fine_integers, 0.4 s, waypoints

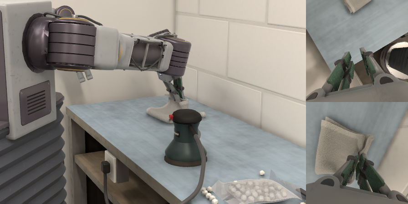R 819 -269 77, 34 -17 -93, 72 -59 37, 6. L 717 64 153, 9 -31 -95, -86 -50 8, 28. Camera -965 -812 518, 91 33 -24, 34 -94 0
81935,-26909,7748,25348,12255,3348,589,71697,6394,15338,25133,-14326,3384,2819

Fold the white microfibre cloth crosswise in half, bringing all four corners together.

84576,-29218,4423,25067,12238,3692,430,71707,6409,15332,25132,-14325,3381,2818
